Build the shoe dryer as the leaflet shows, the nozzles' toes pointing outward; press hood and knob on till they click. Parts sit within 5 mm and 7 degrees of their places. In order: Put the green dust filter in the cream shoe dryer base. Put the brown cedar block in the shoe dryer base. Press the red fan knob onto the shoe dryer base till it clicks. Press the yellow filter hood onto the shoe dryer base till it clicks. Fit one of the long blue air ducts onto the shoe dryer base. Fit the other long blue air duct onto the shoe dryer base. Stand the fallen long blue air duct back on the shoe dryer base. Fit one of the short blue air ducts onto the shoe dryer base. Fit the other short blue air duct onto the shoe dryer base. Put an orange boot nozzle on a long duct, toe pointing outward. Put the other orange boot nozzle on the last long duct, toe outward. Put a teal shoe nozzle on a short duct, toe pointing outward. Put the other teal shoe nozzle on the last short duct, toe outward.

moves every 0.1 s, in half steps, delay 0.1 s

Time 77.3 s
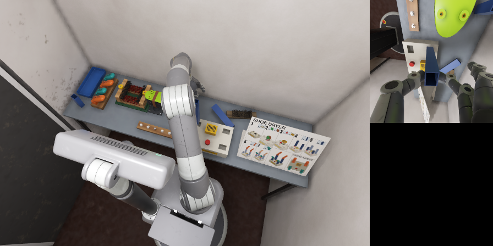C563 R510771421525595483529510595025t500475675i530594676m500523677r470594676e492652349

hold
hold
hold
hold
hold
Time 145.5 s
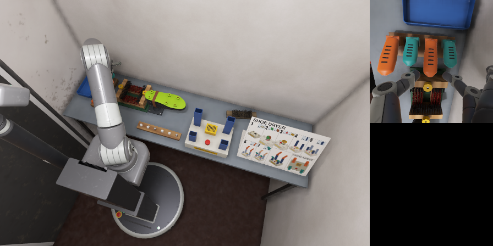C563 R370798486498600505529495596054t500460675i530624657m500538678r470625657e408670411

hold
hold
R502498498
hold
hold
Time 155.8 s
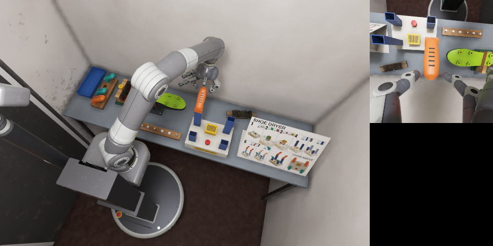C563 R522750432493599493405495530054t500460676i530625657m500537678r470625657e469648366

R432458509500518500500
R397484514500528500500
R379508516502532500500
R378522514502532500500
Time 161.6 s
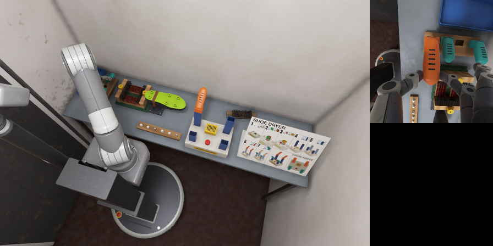C563 R363788454501600505523494597034t500470675i530604672m500527677r470604672e403653393

R597414483498474500500
R610428480498474500500
R616442479498474498500
R620450478498474498500
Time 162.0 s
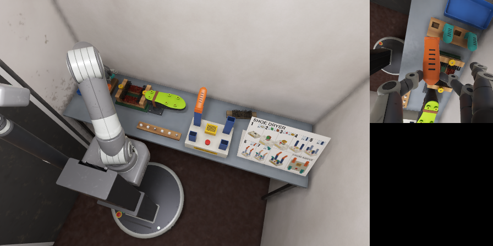C563 R385770450499600506504494600034t500470675i530599675m500527677r470600675e416641378

R624456479498474500500
R628460478498474500500
R630462478498474498500
R628462478498476498500
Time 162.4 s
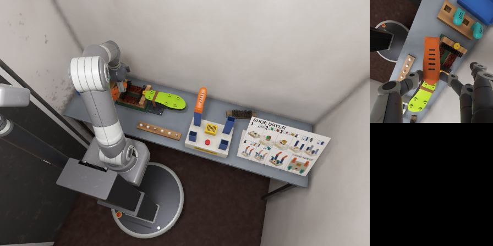C563 R412761445498600506484494599034t500470675i530599675m500527677r470600675e425635363

R626462477498476498500
R626462478498474498500
R628462478500474498500
R628462478500476500500
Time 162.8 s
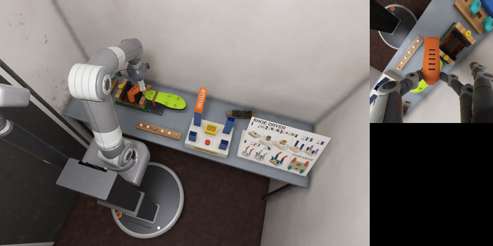C563 R439752440497600505465494593034t500470675i530599675m500527677r470600675e428633354

R626462479498476500500
R626462478498474498500
R626464479498474498500
R626462479500476498500
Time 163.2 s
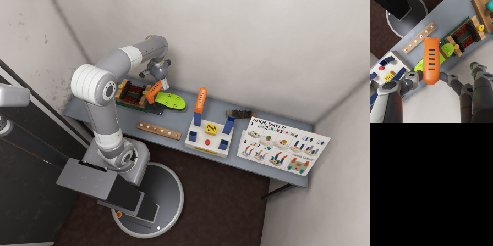C563 R467744435496600504447495585034t500470675i530599675m500527677r470600675e431632351

R626462478500476498500
R626462477498474498500
R624462479498474500500
R624462479500476500500
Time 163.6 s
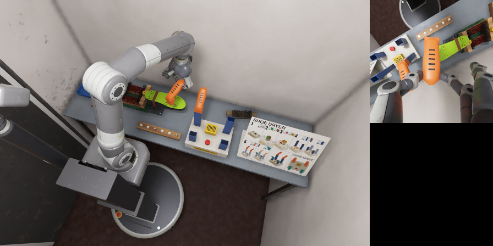C563 R495735430495600503432495573034t500470675i530599675m500527677r470600675e439634354

R624464479500476498500
R624464477500474498500
R624462479500474498500
R626464478500476498500
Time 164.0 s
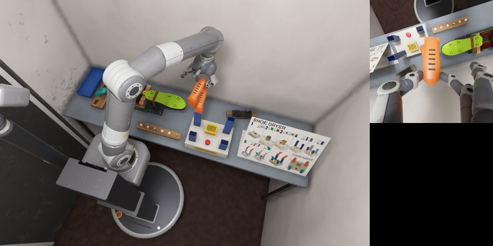C563 R522727425495600502419495558034t500470675i530599675m500527677r470600675e451638359

R626474477500474500500e584542520
R626486478500474500500e592552519
R624512479500476498500
R615542481500476498500
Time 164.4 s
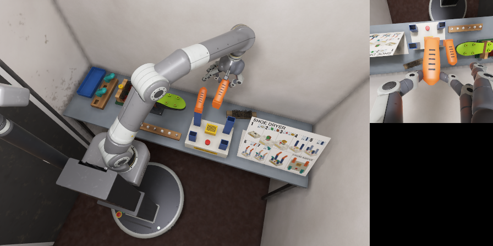C563 R550722420494600501409494541034t500470675i530599675m500527677r470600675e469648364

R589580485500482498500
R559604491500488498500
R528596498
R506570501502498498500
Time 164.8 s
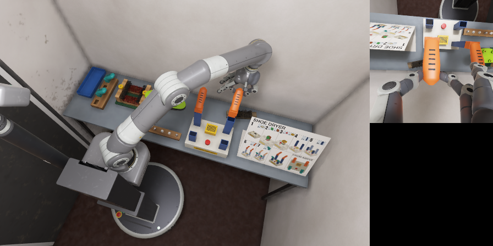C563 R568740416494600499405494529034t500470675i530599675m500527677r470600675e486661368

R498536500
R498512500
R498500502
hold
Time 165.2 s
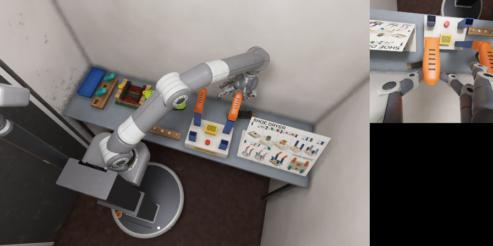C563 R568747416495600500404495529034t500470675i530599675m500527677r470600675e487663368

hold
hold
R498500500
hold
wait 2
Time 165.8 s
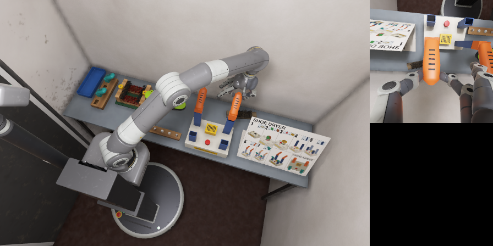C563 R568747417495600500404495529034t500470675i530599675m500527677r470600675e487663367

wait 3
R498504500
R498508498502500498500
R500510498
R500508498
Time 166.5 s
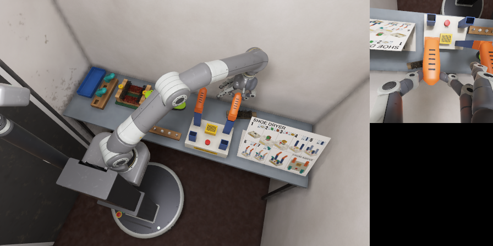C563 R568748417496600501404496529034t500470675i530599675m500527677r470600675e487662367

R500512500
R500516500
R500518500
R500520500
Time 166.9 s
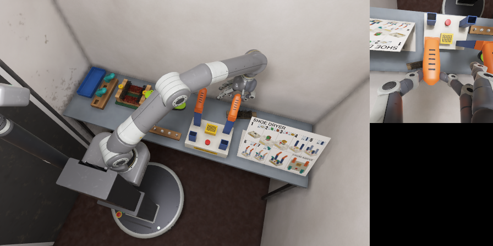C563 R568751416496600501404496529034t500470675i530599675m500527677r470600675e487662367

R500520500
R500518502498500502500
R502512508493500504500
R503510512488500503500
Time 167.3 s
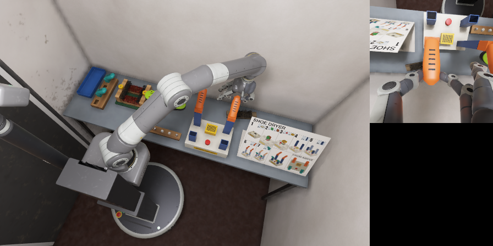C563 R568755417495600500404495529034t500470675i530599675m500527677r470600675e488664368

R502508510490500502500
hold
hold
hold
